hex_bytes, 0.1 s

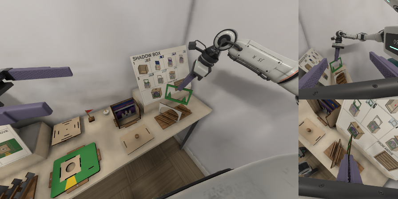R 167 328 428, -36 92 16, 40 0 92, 3. L -203 131 175, 96 7 28, 28 -2 -96, 128. Base. Camera 557, 0 70 72, 100 0 0

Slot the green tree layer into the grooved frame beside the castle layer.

8FD78084385B7FD72FFFF800800800800800800000800800800
